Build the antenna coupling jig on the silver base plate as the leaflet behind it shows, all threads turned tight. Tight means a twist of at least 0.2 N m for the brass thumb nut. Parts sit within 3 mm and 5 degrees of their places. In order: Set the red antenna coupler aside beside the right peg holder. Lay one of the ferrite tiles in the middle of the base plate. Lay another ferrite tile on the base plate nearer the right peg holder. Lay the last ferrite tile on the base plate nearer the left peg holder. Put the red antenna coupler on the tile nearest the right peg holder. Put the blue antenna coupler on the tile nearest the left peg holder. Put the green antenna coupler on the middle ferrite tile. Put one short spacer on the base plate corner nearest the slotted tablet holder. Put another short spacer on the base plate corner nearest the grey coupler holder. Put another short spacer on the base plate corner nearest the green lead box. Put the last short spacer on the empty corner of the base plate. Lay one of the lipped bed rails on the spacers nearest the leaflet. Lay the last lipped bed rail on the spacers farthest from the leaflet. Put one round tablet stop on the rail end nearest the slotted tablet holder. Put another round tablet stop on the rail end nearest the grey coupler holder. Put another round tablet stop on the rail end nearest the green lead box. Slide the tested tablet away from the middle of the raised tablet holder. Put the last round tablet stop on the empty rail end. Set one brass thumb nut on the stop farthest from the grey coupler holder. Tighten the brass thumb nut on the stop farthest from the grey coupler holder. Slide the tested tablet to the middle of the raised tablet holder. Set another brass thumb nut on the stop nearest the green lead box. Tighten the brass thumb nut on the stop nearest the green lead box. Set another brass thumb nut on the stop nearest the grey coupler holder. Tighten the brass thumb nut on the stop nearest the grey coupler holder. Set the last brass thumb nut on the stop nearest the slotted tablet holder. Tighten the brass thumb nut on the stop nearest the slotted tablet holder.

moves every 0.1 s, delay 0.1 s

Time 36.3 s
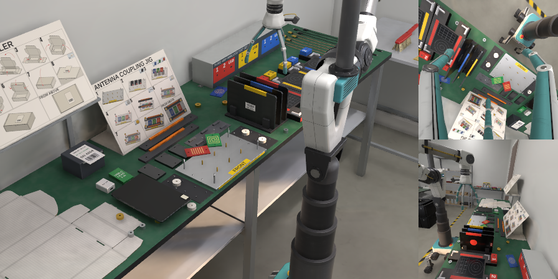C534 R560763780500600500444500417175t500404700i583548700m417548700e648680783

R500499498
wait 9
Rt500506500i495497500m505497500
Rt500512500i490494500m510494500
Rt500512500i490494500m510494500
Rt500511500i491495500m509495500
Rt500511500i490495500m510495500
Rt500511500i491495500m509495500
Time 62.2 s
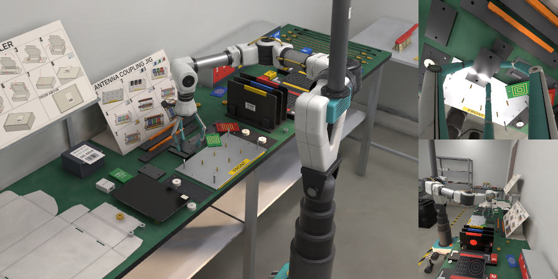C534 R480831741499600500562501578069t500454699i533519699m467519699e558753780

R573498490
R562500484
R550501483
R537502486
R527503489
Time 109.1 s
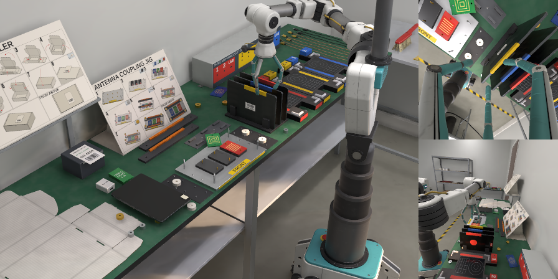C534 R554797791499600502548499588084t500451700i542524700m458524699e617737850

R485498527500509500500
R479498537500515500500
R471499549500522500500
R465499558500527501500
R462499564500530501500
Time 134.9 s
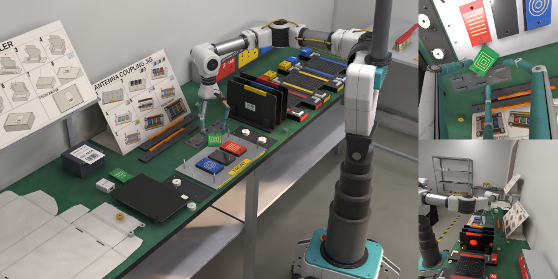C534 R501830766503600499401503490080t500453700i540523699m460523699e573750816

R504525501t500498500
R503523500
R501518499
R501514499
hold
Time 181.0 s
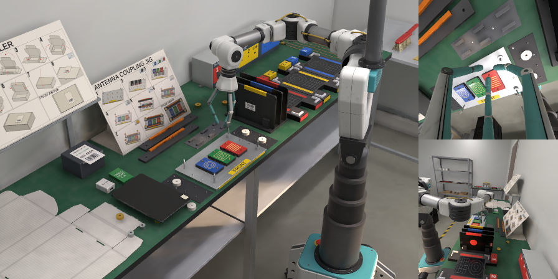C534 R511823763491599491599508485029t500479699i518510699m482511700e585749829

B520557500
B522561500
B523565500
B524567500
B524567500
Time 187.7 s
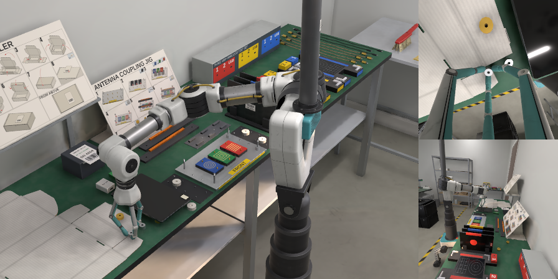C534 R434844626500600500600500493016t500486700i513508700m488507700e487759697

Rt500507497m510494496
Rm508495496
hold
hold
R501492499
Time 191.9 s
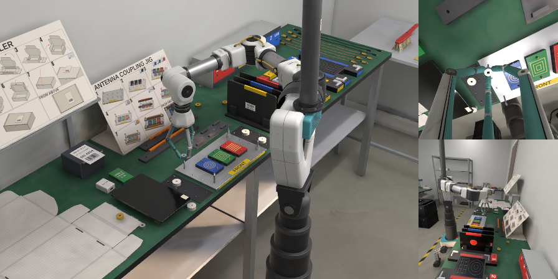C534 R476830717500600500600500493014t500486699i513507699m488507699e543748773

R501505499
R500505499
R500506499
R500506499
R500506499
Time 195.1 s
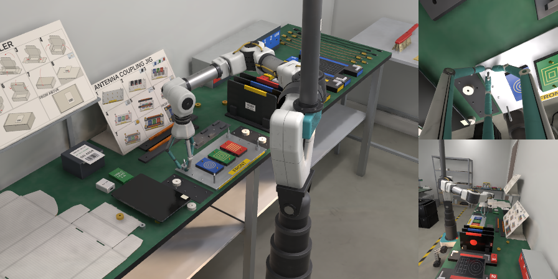C534 R475842717500600500600500493024t500482699i516510699m484509699e543754773

hold
hold
R501492498
R501483498e502490502
R501471493t500499500i501500500
R501463486500502500500
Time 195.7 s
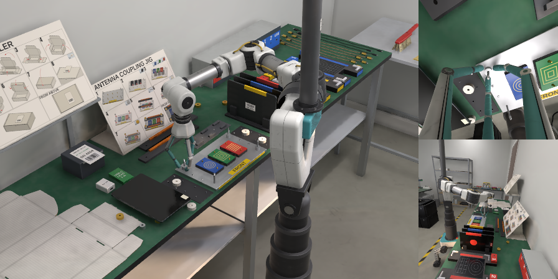C534 R476839717500600500600500493026t500481699i516510699m483510699e543751773

R501465469500507500500
R501471450500513500500m500501500
R496482434500519500500
R488491425500522500500
R479496423500523500500e440504456
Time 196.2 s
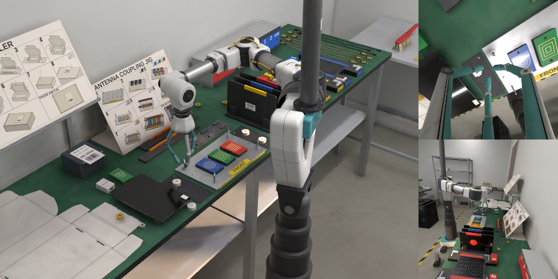C534 R475827700500600500598500478027t500480699i517510699m483510699e529749766

R472499423500523500500e439504449
R467499425500524500500e442503445
R464499426500524500500
R462499428500524500500
R461499429500523501500
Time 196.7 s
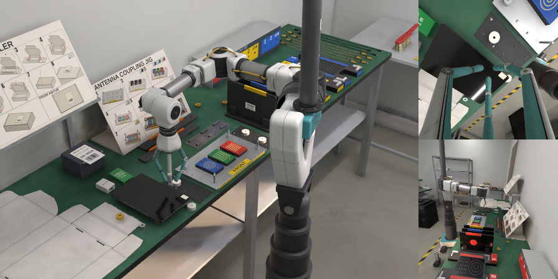C534 R464827673500600501587500450027t500480699i517510699m483510699e509750748

R463500434500522501500
R466501439500520501500
R472502449499517501500
R477502458499514501500
R483502469499510501500
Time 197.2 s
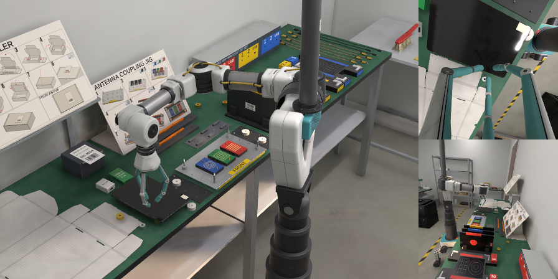C534 R448828647501600501568500426027t500480699i517510699m483510699e493752723

R488502478500507501500
R492503485500505501500
R495503489
R497503493
R498503496
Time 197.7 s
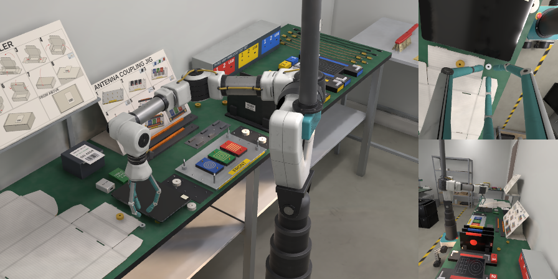C534 R443829638500600500559500419027t500480699i517510699m483510699e490753713

R500502498
hold
hold
hold
R501507498
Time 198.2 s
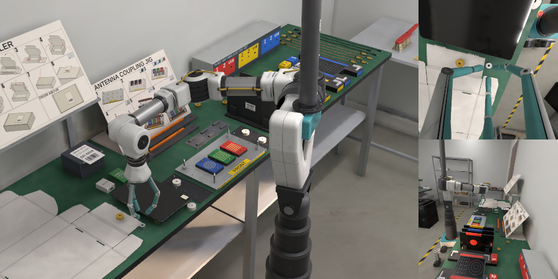C534 R442830637500600500559500419027t500480699i517510699m483510699e490753712

R501514497
R501523497500501500500
R501526497
R501526498
R501523498
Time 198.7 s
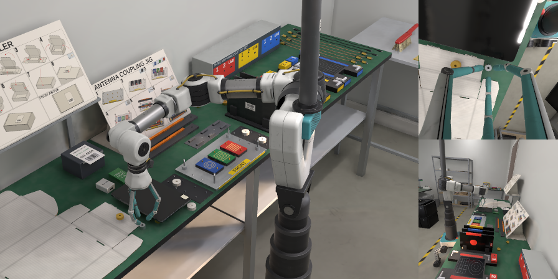C534 R443838636500600500558500419027t500480699i517510699m483510699e490758711

R501518499
R501513499
R500507499
hold
hold
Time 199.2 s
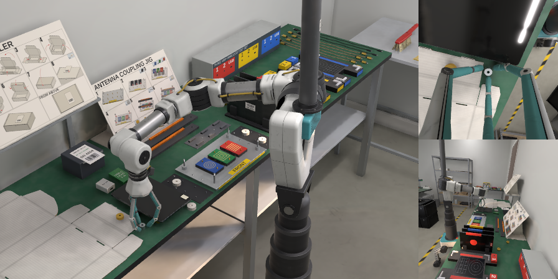C534 R443844636500600500558500419027t500480699i517510699m483510699e490760711

Rt500502500i498499500m502498500
Rt500504500i496498500m504497500
Ri496498500
Rt500504500i496498500m504498500
Rt500504500i496497500m504498500
Rt500504500i496497500m504498500
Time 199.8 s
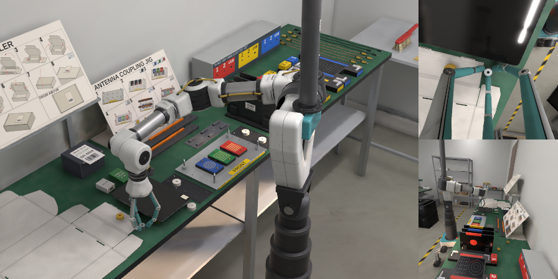C534 R443844636500600500558500419018t500484699i513508699m487508699e490760711

Rt500501500i497498499m503498499
Rt500505498i492496497m508495497
Rt500507497i491495496m509495496
hold
Rt500506498m508495497
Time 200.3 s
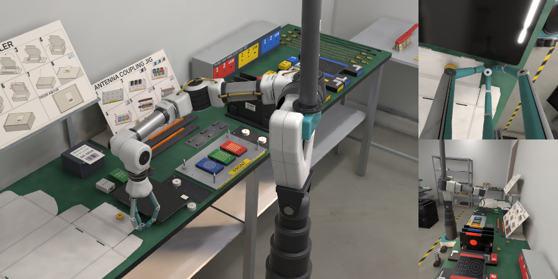C534 R443844636500600500558500419014t500485699i512507699m489507699e490761711

Rm507495497
hold
hold
R501492499
R501484499
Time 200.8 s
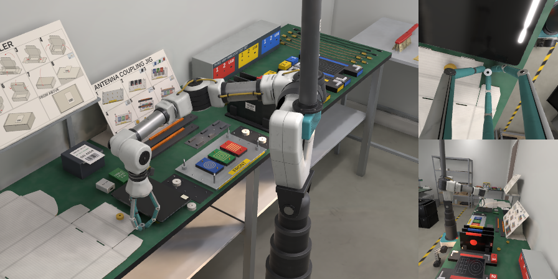C534 R443844636500600500558500419014t500485699i511507699m489507699e491761711

R504472502
R509463507
R520460519
R533461530
R545469542
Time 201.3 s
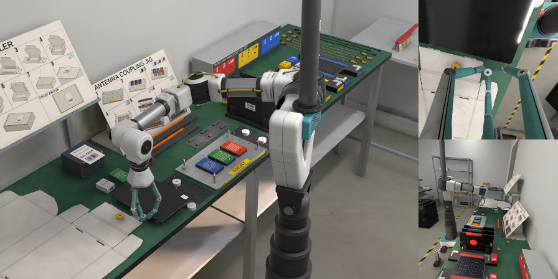C534 R445834638500600500558500419014t500485699i511507699m489507699e491755715

R553478550
R557487554
R559493555
R559497555
R559499554
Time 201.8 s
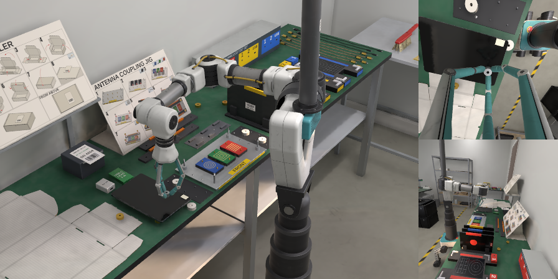C534 R468825660499600500558500419014t500485699i511507699m489507699e506751745

R558500554
R557500552e556496552
R553501549
R548501543
R540502536
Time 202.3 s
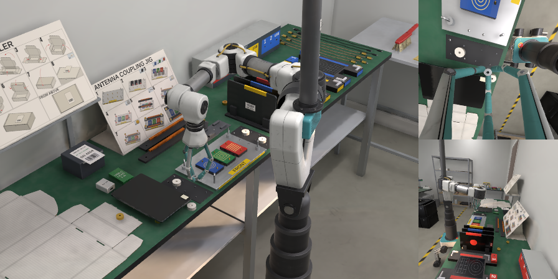C534 R489825680499600500558500419014t500485699i511507699m489507699e524750762

R532502528i493495497m507494497
R523502520
R516503514
R511503509501500499500
R507503506
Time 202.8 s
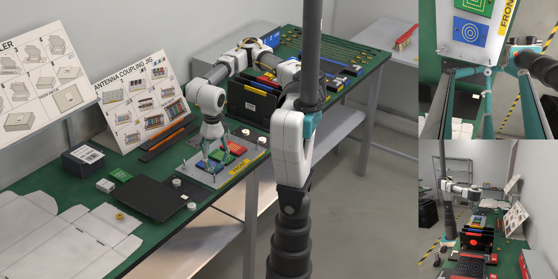C534 R502826692500600500558500419014t500485699i511507699m488506699e540750772

R504503503
hold
R501501499
hold
hold
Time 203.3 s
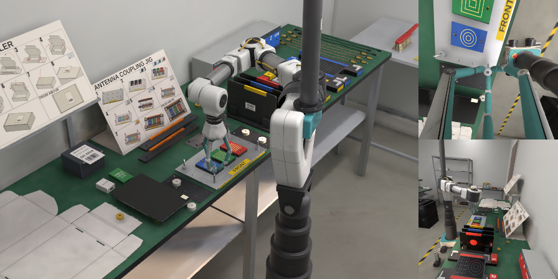C534 R504828694500600500558500419014t500485699i511507699m488506699e543751773

hold
hold
hold
R500500498
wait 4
R501501498i494494497
R501502498
R501504498
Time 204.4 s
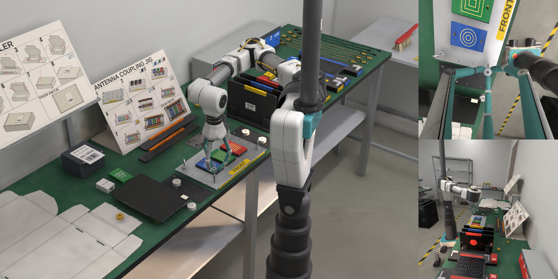C534 R504828694500600500558500419014t500485699i511506699m488506699e542751773

R501504498
R501505498
R501505499
R500506499
R500506499
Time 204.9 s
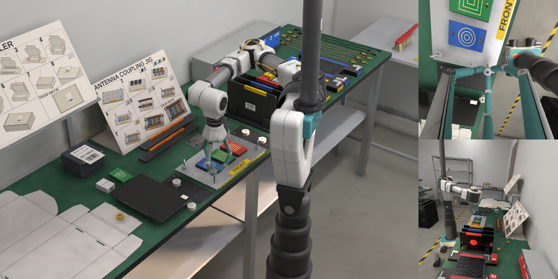C534 R504830694500600500558500419014t500485699i512506699m488506699e542752773

R500506499
R501506498
R501506498
R501506498
R500506499
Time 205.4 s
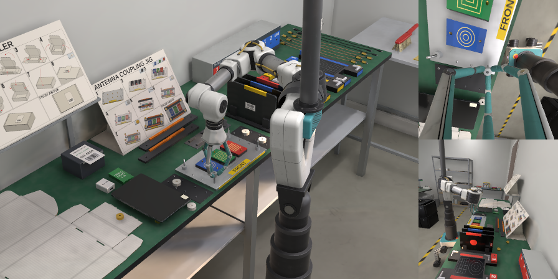C534 R504833694500600500558500419014t500485699i512506699m489506699e542754772

R500506499
R500506499
R501506499
R501506499i493496497
R501506499
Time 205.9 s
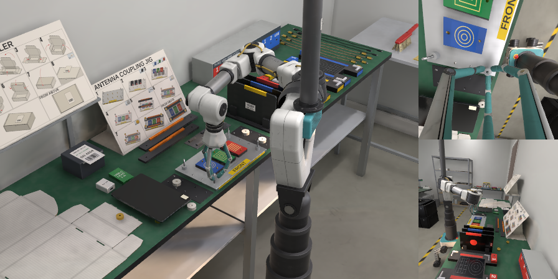C534 R504836694500600500558500419014t500485699i512506699m489506699e543755772

R500506499e503500502
R500506498
R500506498
R501506498
R501506499
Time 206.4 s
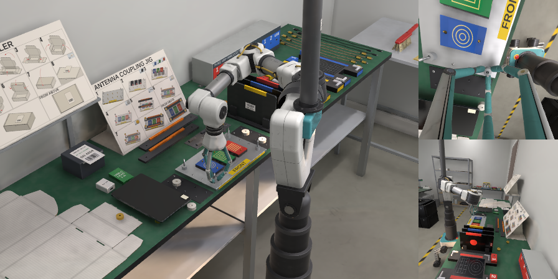C534 R504839694500600500558500419014t500485699i512506699m488506699e542756772

R501505499
R500503499
hold
hold
hold
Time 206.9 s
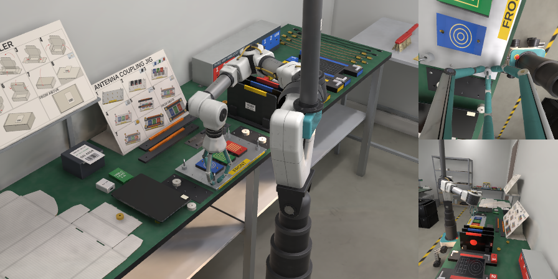C534 R504841694500600500558500419014t500485699i512506699m488506699e543757772

Rt500503499i497498499m503497499
Rt500499500i500500501m500500501
Ri501500500m499500500
Rt500499500i501501500m499501500
Rt500498500i502501499m498501499
Rt500497500i502501500m498501500
Ri503502500m496502500
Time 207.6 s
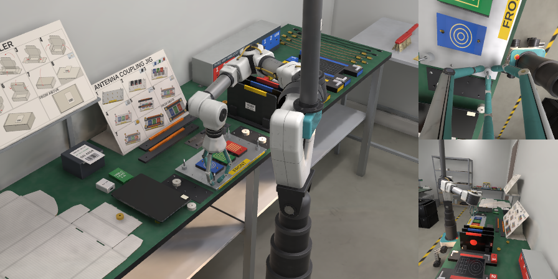C534 R504841694500600500558500419020t500482699i514508699m486507699e543757772

Rm497502500
R501495499
R500486500i501501500m499501500
R496476507t500494500i506503500m495503500
R489470517500499500500t500488500i510506500m490506500
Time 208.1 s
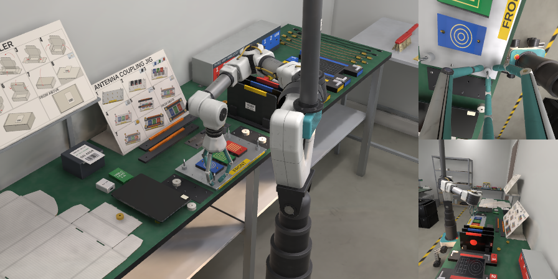C534 R504840694500600500558500419026t500480699i517510699m483509699e543756772

R479470532500497500500t500485500i513508500m487508500
R470474547500495500500
R463481558500493500500e529483512
R459488565500492500500
R456493568500492501500
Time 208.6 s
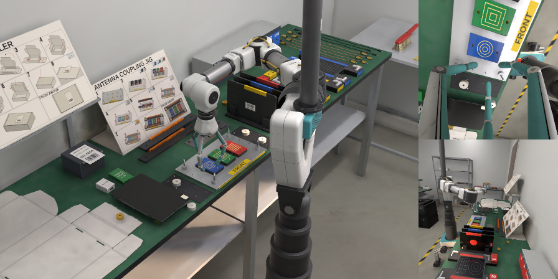C534 R494829711501600500563500422059t500464699i531518699m469518699e552748777

R456496569500492501500
R456498569500491501500
R457499568501491501500
R459500565501492501500
R462501560501492501500
